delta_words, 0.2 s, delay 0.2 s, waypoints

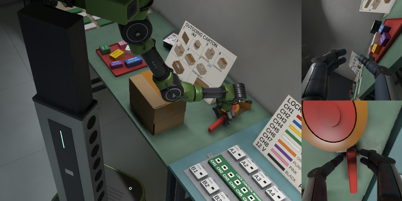R 392 1477 1415, 9 100 0, 73 -7 -68, 40, tips 0 -29 145, 12 27 146, -12 28 147. L -358 1391 1798, 71 -28 65, 32 95 6, 26, tips 0 22 146, 12 -21 147, -12 -21 147. Base. Camera 1513, 1 69 72, 100 -1 0

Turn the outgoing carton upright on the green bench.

R right 1 up 1 away 1 tipaway 0 open 4t500498500i500503500m500502500 L left 1 tipaway 0 open 1t500500500i500500500m500500500 B500500500
